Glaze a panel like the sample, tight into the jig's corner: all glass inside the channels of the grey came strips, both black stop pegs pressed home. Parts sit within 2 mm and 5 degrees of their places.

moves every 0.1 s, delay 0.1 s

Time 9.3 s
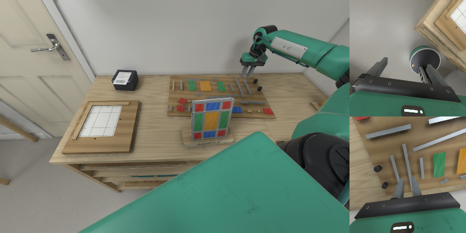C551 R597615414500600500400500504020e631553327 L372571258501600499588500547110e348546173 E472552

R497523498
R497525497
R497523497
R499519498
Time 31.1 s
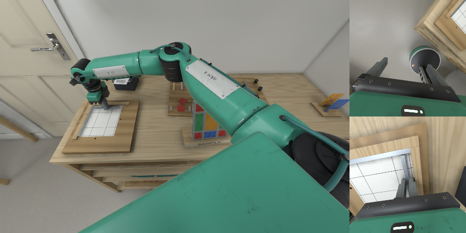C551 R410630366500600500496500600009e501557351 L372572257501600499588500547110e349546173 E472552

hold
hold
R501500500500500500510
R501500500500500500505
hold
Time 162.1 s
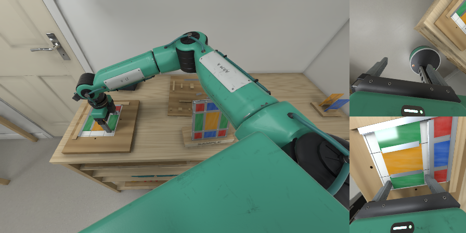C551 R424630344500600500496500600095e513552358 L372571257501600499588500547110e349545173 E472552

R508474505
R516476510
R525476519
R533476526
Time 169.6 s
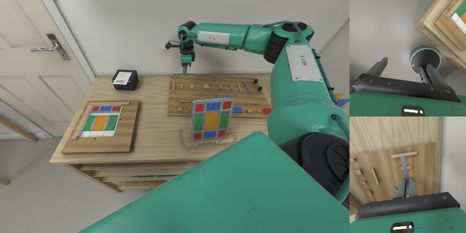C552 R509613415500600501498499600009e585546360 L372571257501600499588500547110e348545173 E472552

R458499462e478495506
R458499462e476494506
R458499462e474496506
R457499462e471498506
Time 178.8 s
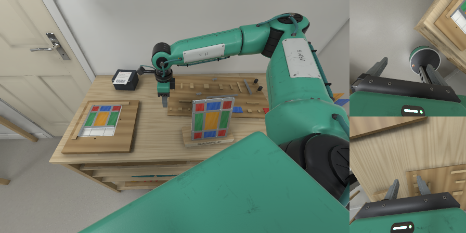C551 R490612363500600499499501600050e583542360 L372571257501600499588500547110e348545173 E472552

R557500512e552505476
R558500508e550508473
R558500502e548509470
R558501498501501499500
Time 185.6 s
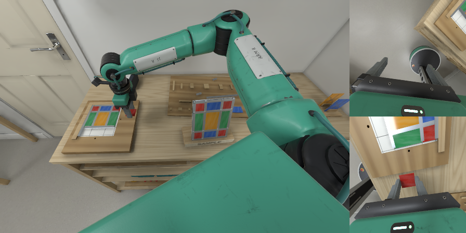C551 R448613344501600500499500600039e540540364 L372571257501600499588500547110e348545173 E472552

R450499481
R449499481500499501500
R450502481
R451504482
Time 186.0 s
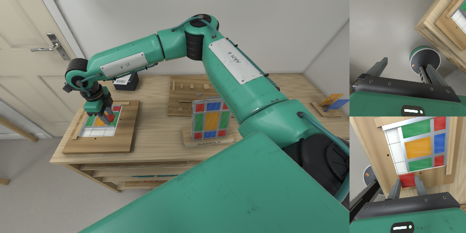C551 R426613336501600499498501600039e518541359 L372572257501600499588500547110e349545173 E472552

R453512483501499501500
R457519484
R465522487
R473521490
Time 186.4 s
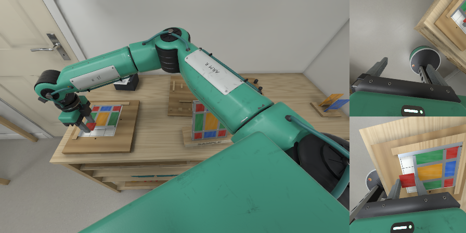C551 R407619329500600500497500600039e499547350 L372572257501600499588500547110e349545173 E472552

R483516494
R491510496500499500500
R497503499
R500500499
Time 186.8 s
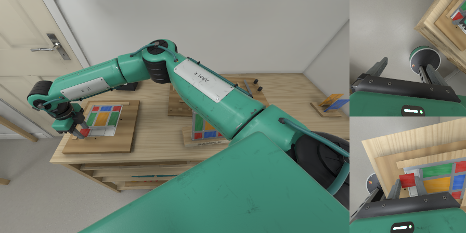C551 R400626326500600500496500600039e490552344 L372572258501600499588500547110e349545173 E472552

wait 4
R502499500
R503499500
hold
hold
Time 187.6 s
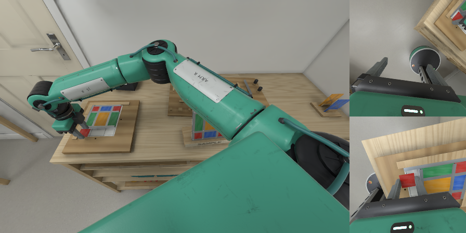C551 R400626326500600500496500600039e490552344 L372572258501600499588500547110e349545173 E472552

hold
R501505499
R500511499
R499512499501500501500
R498507499
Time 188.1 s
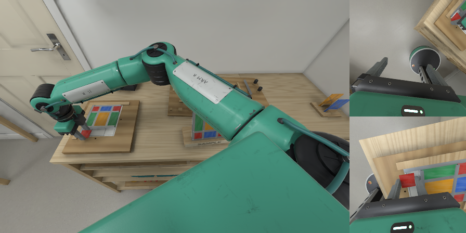C551 R399629326500600500496500600039e490554344 L372572258501600499588500547110e349545173 E472552

R497503500
R497500500
R498499500
hold
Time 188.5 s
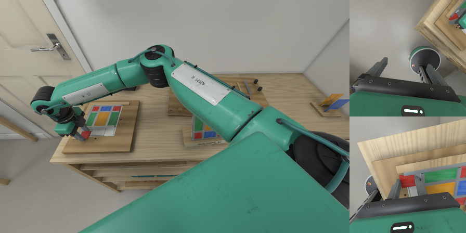C551 R398630326500600501497499600039e488555343 L372572258501600499588500547110e349545173 E472552

R501499499
hold
R501499499500500500510
R501499499500500500506
hold
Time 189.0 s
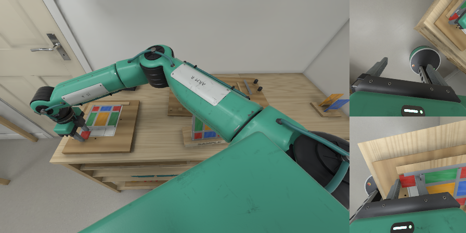C551 R398630326500600501496499600049e488555342 L372572258501600499588500547110e349545173 E472552

hold
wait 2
R502488500
R503478501500501500500
R510473504500504500500
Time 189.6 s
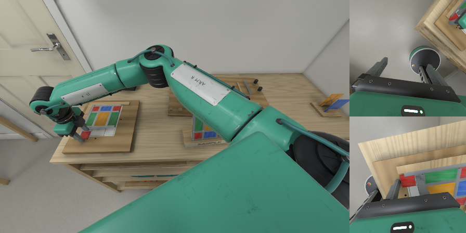C551 R398629326500600500496500600045e488554342 L372572258501600499588500547110e349545173 E472552

R519475508499507500500
R531475515499509500500
R540476520500511500500
R546481523500512500500
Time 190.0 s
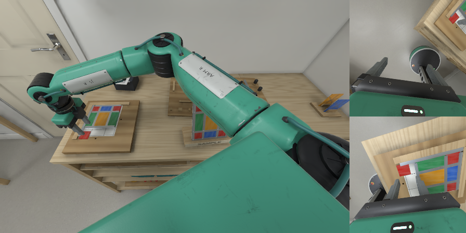C551 R407617331500600500507500600045e500546351 L372572258501600499588500547110e349545173 E472552

R549487524500511500500e544487522
R550493525500511500500e547489520
R551497525500512499500e548494518
R552500525499512499500e547495515
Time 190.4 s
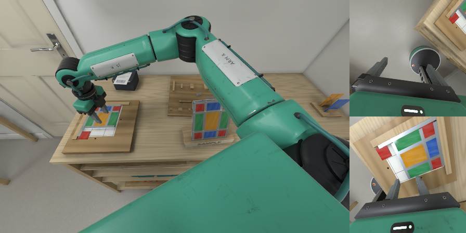C551 R426613341499600501524500597045e520541359 L372572257501600499588500547110e349545173 E472552

R552500525500512499500e549497513
R551499525500511500500e549498510
R551499525500511500500
R552499525500512500500
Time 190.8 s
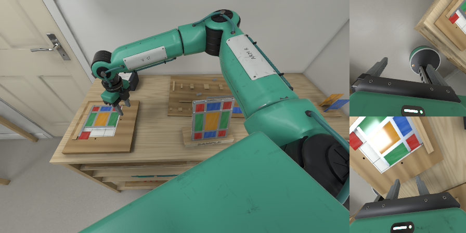C551 R445613350500600501538500593045e536540363 L372572257501600499588500547110e349545173 E472552

R551500525500512499500
R552500525500511499500
R551499525500511500500
R551499525500511500500e549499494
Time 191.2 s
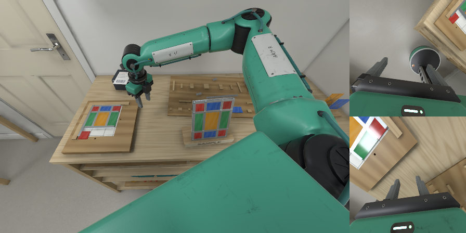C551 R466613361500600501553500585045e558539364 L372571257501600499588500547110e348545173 E472552

R552500525500512500500e546500492
R551499525500512499500e545501490
R551500525500511499500e542504489
R551500525500511500500e541505487
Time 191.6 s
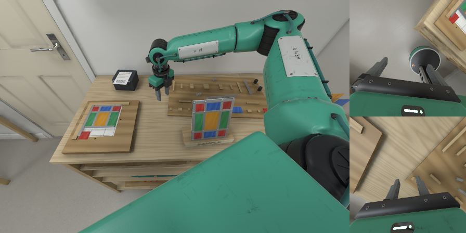C551 R487613372500600501567500574045e578540361 L372571257501600499588500547110e348545173 E472552

R551499525500511500500e538505486
R551500525500512500500e538506484
R551501524500512499500e534506484
R550506524500512499500e529507485
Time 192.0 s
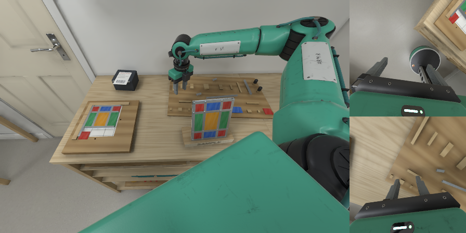C551 R507613383499600500578500563045e596542355 L372572257501600499588500547110e348545173 E472552

R547510523500511500500e525508486
R541512520500511500500
R534511516500512499500
R523508511501512499500
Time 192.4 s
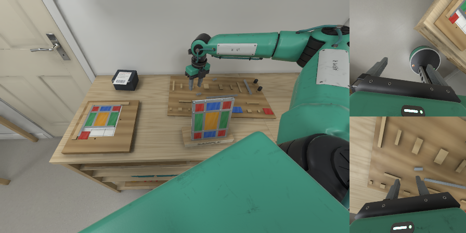C551 R528617394500600500588500547045e609546347 L372571257501600499588500547110e348545173 E472552

R514505506501511500500
R507502502
R502500500500502500500
hold
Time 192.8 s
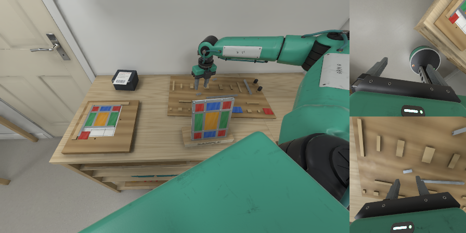C551 R534620396500600500593500536045e611547346 L372571258501600499588500547110e348545173 E472552

hold
hold
R501499499
R500499499
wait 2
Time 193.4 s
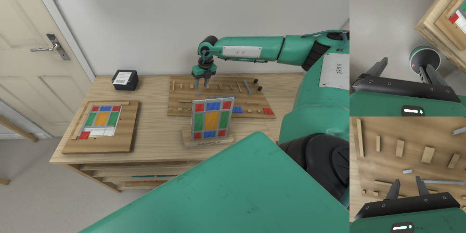C551 R533620396500600500594500535045e611547346 L372571257501600499588500547110e348545173 E472552

hold
R500510501500500500495
R500521502
R500526502
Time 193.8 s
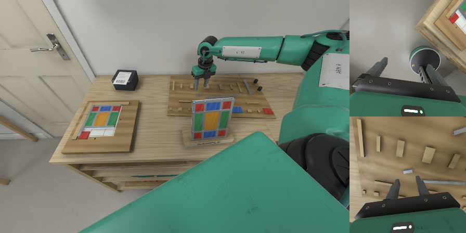C551 R533621397500600500594500535040e610547347 L372571258501600499588500547110e348545173 E472552

R501523501
R501518500
R501513499
R501507499
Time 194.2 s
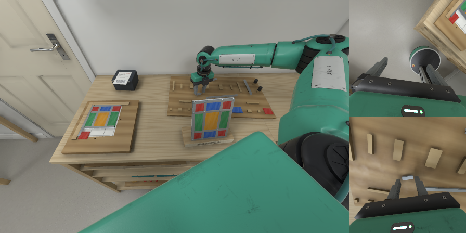C552 R533631397500600500594500535040e609550348 L372571257501600499588500547110e348545173 E472552

hold
hold
R500499499
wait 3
R499499499
hold
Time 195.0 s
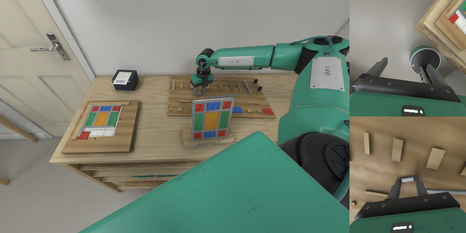C551 R533633397500600500594500535040e608551348 L372571257501600499588500547110e348545173 E472552

hold
hold
R501499500500500500484
hold
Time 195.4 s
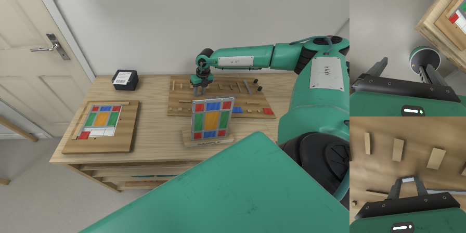C551 R533633398500600500594500535031e608551348 L372571257501600499588500547110e348545173 E472552

hold
hold
hold
R500499499500500500490
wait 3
R501489499e501494499
R499478498500499500500e502490498
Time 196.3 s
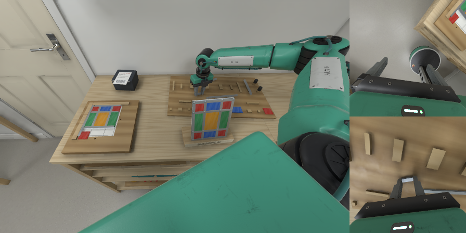C551 R533633398500600500594500535031e608551348 L372571257501600499588500547110e348545173 E472552

R493471495500497500500
R485470491500494500500
R475469486500491500500
R466469481500489500500
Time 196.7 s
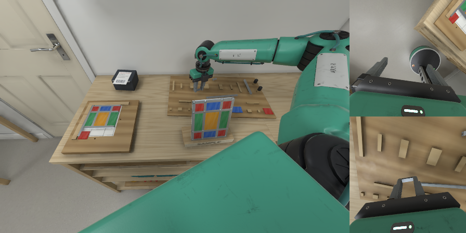C551 R530623396500600500592500540031e608547348 L372571257501600499588500547110e348545173 E472552

R459475477500488500500
R455484474500488500500e472489515
R452492473500488500500e466490517
R452497473500489500500e463492517
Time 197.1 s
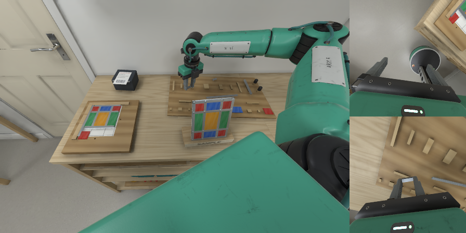C551 R514613387500600501584499554031e600543353 L372571258501600499588500547110e348545173 E472552

R452500473499489501500e461495516
R452500473499488501500
R452499473500488501500
R452499472500489500500
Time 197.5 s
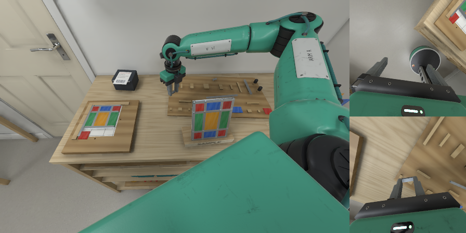C552 R491612374500600500572500569031e580540361 L372571257501600499588500547110e348545173 E472552

R452499472500489500500
R452499473500488501500e452497508
R452499473500488501500e452498506
R453499473500489501500e451497503
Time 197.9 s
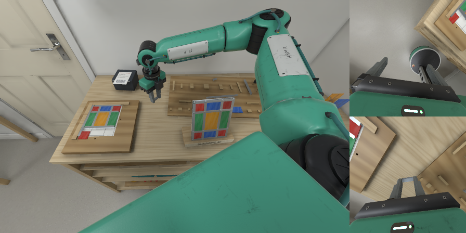C552 R471612363500600500559500580031e560539364 L372572257501600499588500547110e348545173 E472552

R453499473500489501500e451501501
R453499473500488501500e449501498
R453499473500488500500e449504496
R452499473500489500500e448504493
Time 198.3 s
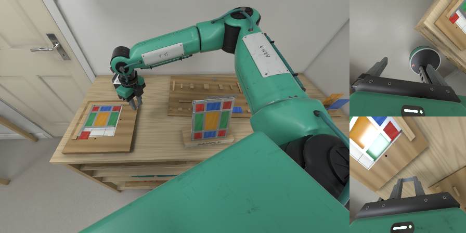C551 R453613353500600500547500588031e544539364 L372572257501600499588500547110e348545173 E472552

R453499473500489501500e448504490
R453499473500488501500
R453501473500488501500
R454504474500489501500
